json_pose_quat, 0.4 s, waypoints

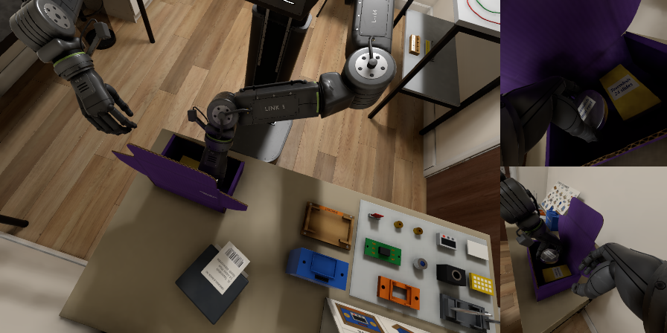R 600 -150 186, -14 36 -92, 75 65 14, 26, tips 13 20 104, 18 58 105, 3 59 105, -10 59 102, -23 61 92. L 610 38 51, -1 0 -100, -99 -11 1, 72, tips 13 3 105, 18 -82 105, 4 -82 105, -11 -78 102, -24 -79 90. Base. Camera 796 167 653, -40 -6 -92, -38 92 10
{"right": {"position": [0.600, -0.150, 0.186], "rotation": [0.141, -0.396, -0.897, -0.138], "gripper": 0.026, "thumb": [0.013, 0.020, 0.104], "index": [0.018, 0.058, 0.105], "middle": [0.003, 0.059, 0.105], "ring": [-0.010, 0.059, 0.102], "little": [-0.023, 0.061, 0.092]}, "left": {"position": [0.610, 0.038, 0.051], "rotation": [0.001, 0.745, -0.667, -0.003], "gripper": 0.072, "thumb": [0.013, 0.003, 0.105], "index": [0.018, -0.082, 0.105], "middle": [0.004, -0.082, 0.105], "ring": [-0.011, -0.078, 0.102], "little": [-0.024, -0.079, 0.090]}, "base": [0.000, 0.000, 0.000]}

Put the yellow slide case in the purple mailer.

{"right": {"position": [0.617, -0.174, 0.201], "rotation": [0.185, -0.526, -0.810, -0.181], "index": [0.018, 0.058, 0.106], "little": [-0.024, 0.061, 0.092]}, "left": {"position": [0.609, 0.039, 0.014], "rotation": [0.000, 0.744, -0.668, -0.001], "gripper": 0.057, "thumb": [0.012, 0.000, 0.104], "index": [0.018, -0.079, 0.105], "middle": [0.004, -0.080, 0.105], "ring": [-0.010, -0.078, 0.102], "little": [-0.024, -0.079, 0.091]}}
